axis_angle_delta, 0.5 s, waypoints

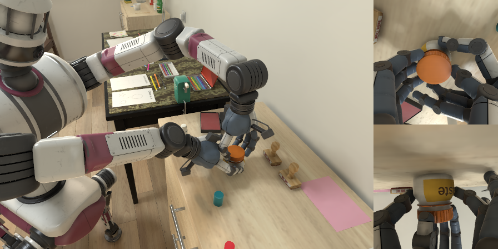R 764 217 871, 53 63 -57, -76 65 0, 55, tips 0 -40 145, 23 78 144, 0 33 146, -23 79 145. L 770 218 905, 0 0 -100, -42 -91 0, 47, tips 0 30 144, 23 -26 146, 0 -34 146, -23 -25 146. Camera 896 -297 1391, -38 70 -61, 88 48 0

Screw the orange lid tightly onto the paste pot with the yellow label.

right position: 0.0 0.0 0.0; rotation: 0.51 0.59 0.62 0.2; gripper: 4.0; thumb: 0.0 2.8 -0.7; index: 0.0 0.0 0.0; middle: 0.0 -3.9 -1.6; ring: 0.0 0.0 0.0
left position: -0.1 0.2 -0.3; rotation: 0.00 0.00 -1.00 54.3; gripper: 3.2; thumb: 0.0 -2.5 -0.9; index: 0.0 1.0 -0.2; middle: 0.0 2.2 -0.6; ring: 0.0 0.9 -0.2
